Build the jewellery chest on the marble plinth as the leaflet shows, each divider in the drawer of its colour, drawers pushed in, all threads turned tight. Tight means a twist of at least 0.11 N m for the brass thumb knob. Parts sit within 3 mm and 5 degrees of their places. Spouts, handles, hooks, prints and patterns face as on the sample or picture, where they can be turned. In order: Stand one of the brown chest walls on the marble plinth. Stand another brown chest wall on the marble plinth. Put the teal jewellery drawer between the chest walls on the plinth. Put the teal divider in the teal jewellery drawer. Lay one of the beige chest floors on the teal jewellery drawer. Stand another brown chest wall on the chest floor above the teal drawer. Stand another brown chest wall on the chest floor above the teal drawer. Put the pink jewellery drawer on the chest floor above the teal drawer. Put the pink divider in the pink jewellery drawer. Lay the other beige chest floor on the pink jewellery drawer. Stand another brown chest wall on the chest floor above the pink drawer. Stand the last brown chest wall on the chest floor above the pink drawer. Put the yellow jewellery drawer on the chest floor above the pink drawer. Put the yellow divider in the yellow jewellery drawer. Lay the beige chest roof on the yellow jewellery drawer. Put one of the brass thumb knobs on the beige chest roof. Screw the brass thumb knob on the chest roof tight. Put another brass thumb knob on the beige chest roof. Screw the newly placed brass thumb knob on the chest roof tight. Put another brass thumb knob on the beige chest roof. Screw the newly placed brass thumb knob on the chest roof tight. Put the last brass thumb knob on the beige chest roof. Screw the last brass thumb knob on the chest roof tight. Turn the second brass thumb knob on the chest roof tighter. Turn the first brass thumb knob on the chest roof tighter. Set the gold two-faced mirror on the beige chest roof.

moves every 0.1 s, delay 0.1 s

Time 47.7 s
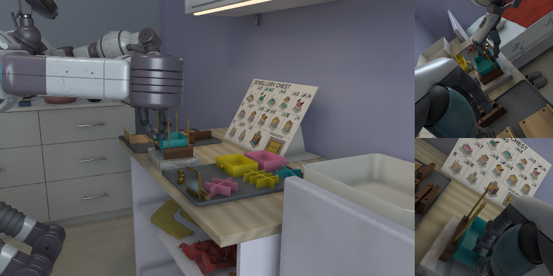C513 R456573571515599505593484533000t521549653i534567655m509568654e472517454 L442542653502600495463506593023t522464653i534421654m509420654e328511704

R501507500
R501510501
R502510501
R502511501500501501500
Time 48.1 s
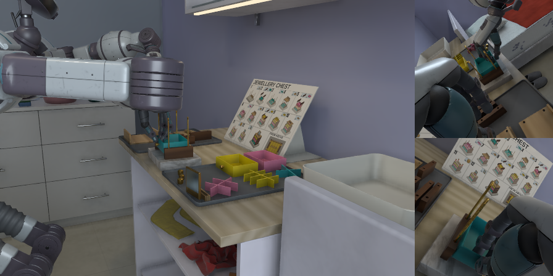C513 R456575571515599505593484533000t521549653i534567655m509568654e472519454 L442542653502600495463506593023t522464653i534421654m509420654e328511704

R502510500e499504502
R501507500500500500500
R501504501
hold
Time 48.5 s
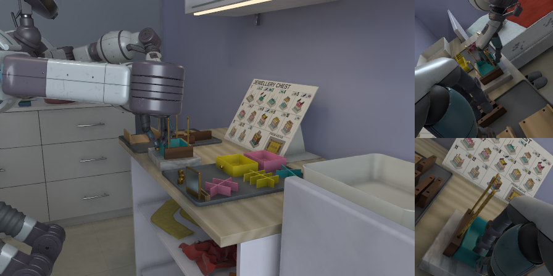C513 R457579571515599505593484533000t521549653i534567655m509568654e472521454 L442542653502600495463506593023t522464653i534421654m509420654e328511704

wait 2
Rt502511497i498494498m500495498
R501500500t500501500i500501500m500499500
Rt500499500m500501500
R500499500
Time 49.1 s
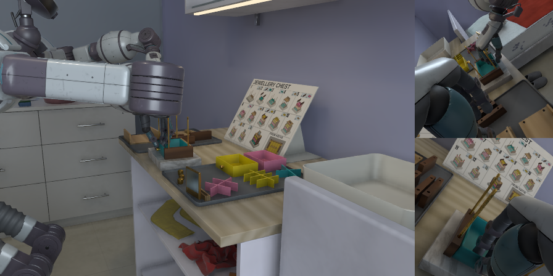C513 R457579571515599505593484533000t521547653i534567655m509568655e472521454 L442542653502600495463506593023t522464653i534421654m509420654e328511704

R500498500i500501500m500501500
R500495500t500500499m500501500
R500489500t500496500i500505500m500505500
R500481500t500491500i500509500m500508500
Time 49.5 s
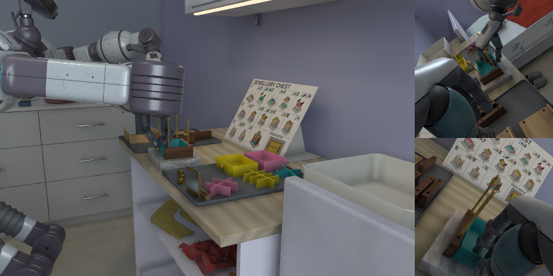C513 R457578571515599505593484533003t521546653i534569655m509570655e472520454 L442542653502600495463506593023t522464653i534421654m509420654e328511704

R500471500m500506500e500480502
R500463500t501497500i500504500e500473502
R500453501e500469500
R500448500e499469498
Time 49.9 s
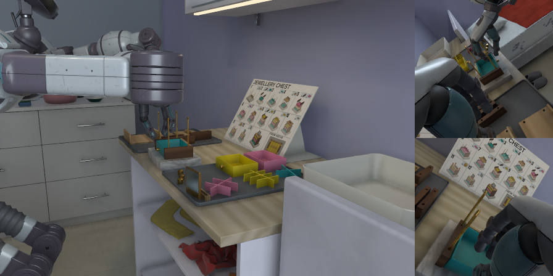C513 R457567571515599505593484533019t521538653i534577655m509577655e473513454 L442542653502600495463506593023t522464653i534421654m509420654e328511704

R500451500e498471500
R500460500e498476500
R500472500e498481500
R500481500
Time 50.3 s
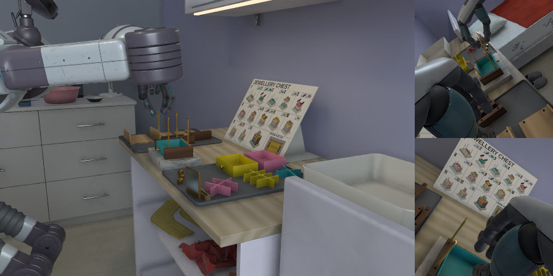C513 R457548571515599505593484533018t522539653i534577655m509577655e472502453 L442542653502600495463506593023t522464653i534421654m509420654e328511704

R500491500
hold
hold
hold
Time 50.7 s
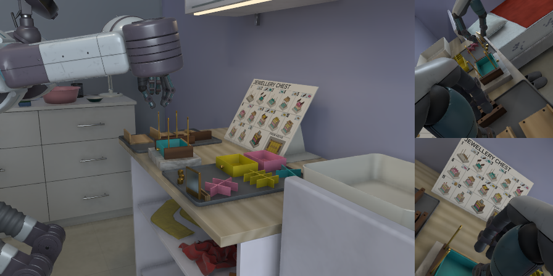C513 R457543571515599505593484533018t522539653i534577655m509577655e471499453 L442542653502600495463506593023t522464653i534421654m509420654e328511704

R500500500t500498500i500503500
Rt499488503i498515503m499492493
Rt499470503i494533503m498478471
Rt500459500i491541499m499479453
Rt501463497i493534495m500490457
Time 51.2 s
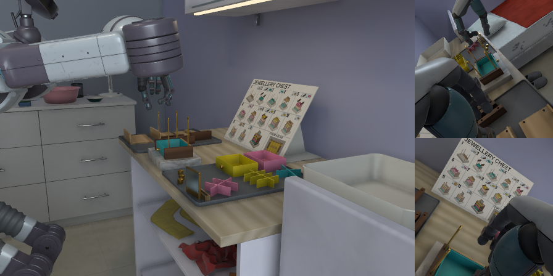C513 R457543571515599505593484533043t521518656i530603659m507559633e471499453 L442542653502600495463506593023t522464653i534421654m509420654e328511704

Rt501476496i493519495m501500472
Rm501500487
Rm501500493
hold
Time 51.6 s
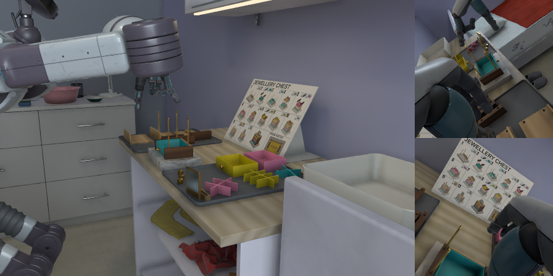C513 R457543571515599505593484533084t522487652i522628653m508554595e471499453 L442542653502600495463506593023t522464653i534421654m509420654e328511704

Rm500500499
R502500499t500507502i500498501
R509500496500502501500t500511501i500494501
R517500493500505501500t500513501i500491501
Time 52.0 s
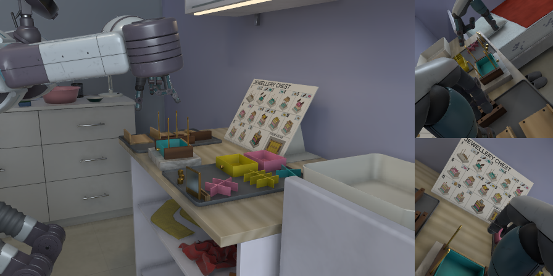C513 R458543571515599505593484533080t522490653i522626654m508554593e471499453 L442542653502600495463506593023t522464653i534421654m509420654e328511704

R527500488500508501500t500511500i500491500
R536500484499510501500t499510500i499491500e496502483
R547500480499512501500t499510500i499491500e494500481
R554500477500514501500t500511500i500490500e493500479
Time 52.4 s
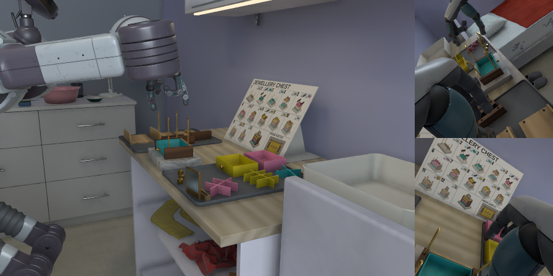C513 R470543565513599503597486522058t521505653i521613655m508554593e470500448 L442542653502600495463506593023t522464653i534421654m509420654e328511704

R557503476500516501500t500511500i500489500e495505481
R558508475500516501500t500510500i500489500e496509484
R558515475500516501500t500510500i500489500e497512488
R558518475500516500500t500509500i501490500e497509489
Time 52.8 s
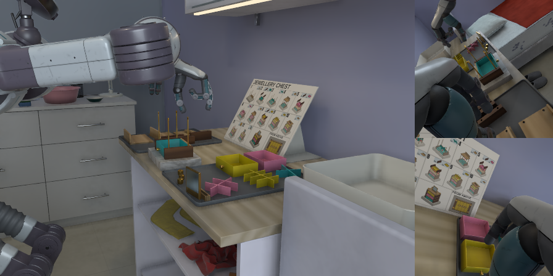C513 R493545555511599500599489500038t521518653i521599655m508554593e468502440 L442542653502600495463506593023t522464653i534421654m509420654e328512704

R557525475500516500500t500509500i501490500e498512492
R558529475500516500500t500509500i501489500e500516497
R558533475501515500500t500509500i501490500e501520500
R558535475501515500500t500502499i500496499m500500499e502519503
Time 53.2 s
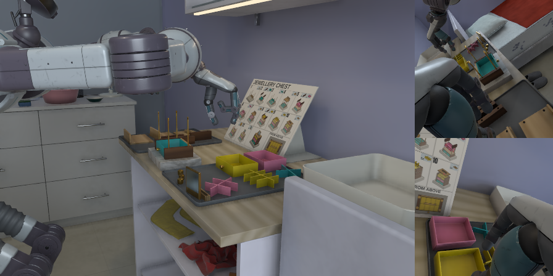C513 R517555545509600498597491478020t521530653i522586655m508554593e467507437 L442542653502600495463506593023t522464653i534421654m509420654e328511704

R558534475500516500500t501510498i502489498m500500497e503516507
R557534476500516500500t500501500i500498500m500500501e504516511
R557534476501516500500t500502500i500499500m500500501e504517512
R556534476501515500500t501510498i501491498m500500498e505517516
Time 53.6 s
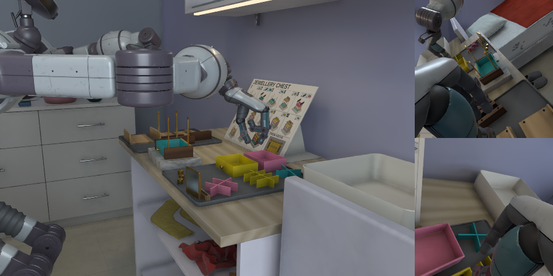C513 R543570534506600498589494454011t522535653i523580654m508554593e469515441 L442542653502600495463506593023t522464653i534421654m509420654e328511704

R549530479501513500500t500499500i500501500m500500501e505515517
R541524483500511499500t500504499i500496499m500500499e504512516
R530518488500508499500t499494502i499507502m500500502e503509513
R521513492500506499500
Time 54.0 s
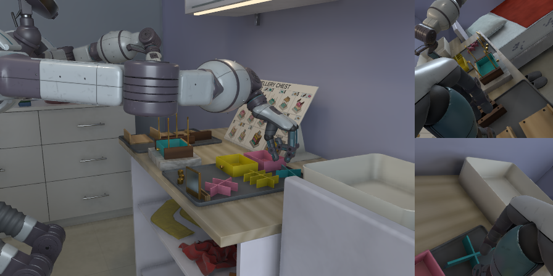C513 R560580526504600498581495442005t522539652i524576653m508554592e470520446 L442542653502600495463506593023t522464653i534421654m509420654e328511704

R511506497
R503502500
hold
hold
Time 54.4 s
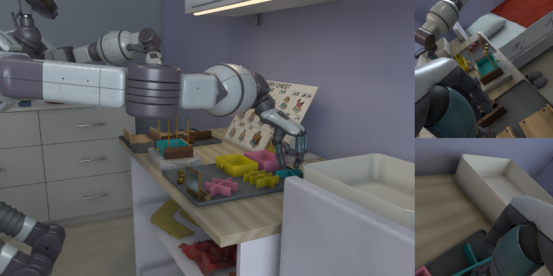C513 R564582525505600498579495439012t521535654i523581655m509554593e471521449 L442542653502600495463506593023t522464653i534421654m509420654e328511704

hold
R500503501
R500505501
R500506501
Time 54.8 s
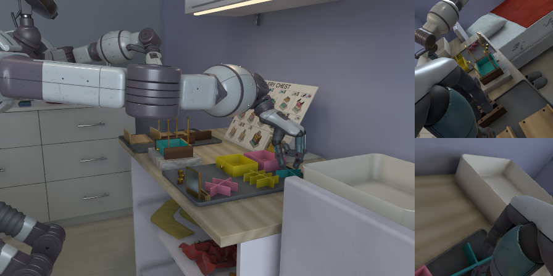C513 R563583525505600498579494439012t521535654i523581655m509554593e471522449 L442542653502600495463506593023t522464653i534421654m509420654e328511704

R500506500
R500507500
R500507500
R500506500
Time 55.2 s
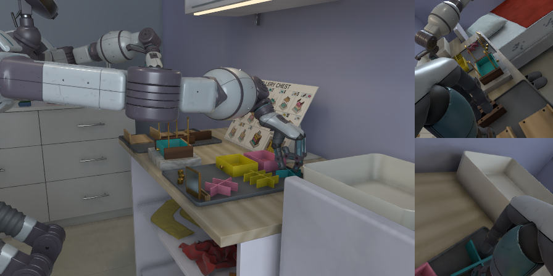C513 R564585525505600498579494439012t521535654i523581655m509554593e471523449 L442542653502600495463506593023t522464653i534421654m509420654e328511704

R499506500
R499506500
R500504500
hold
